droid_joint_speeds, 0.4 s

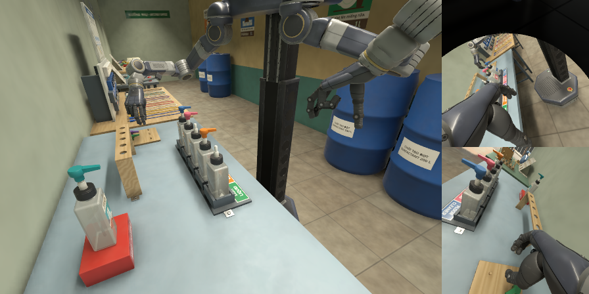R joints 64 56 -77 83 81 -71 -48, 505 -253 917, -1 0 -100, 54 84 0, 39, tips 15 19 124, 24 74 125, 6 74 125, -10 40 66, -21 39 59. L joints 106 73 -73 91 111 -115 -97, 242 449 1036, -1 0 -100, 0 100 0, 94, tips 15 8 124, 24 -101 125, 6 -101 125, -10 -40 66, -21 -39 60. Torso joints 629. Base. Camera 759 663 1222, -53 -71 -46, -79 62 -5

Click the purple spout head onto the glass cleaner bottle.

[-0.05, 0.04, 0.16, -0.82, 0.18, 0.06, -0.65, 0.59, 0.000, 0.000, 0.000, 0.000, 0.000, 0.000, 0.000, 0.000, 0.000, 0.000, 0.000, 0.000, 0.000, 0.000, 0.000, 0.00, 0.00, 0.00, 0.00, 0.00, 0.00, 0.00, 0.02, 0.000, 0.000, 0.000, 0.000, 0.000, 0.000, 0.000, 0.000, 0.000, 0.000, 0.000, 0.000, 0.000, 0.000, 0.000, 0.001, 0.000, 0.000, 0.000]
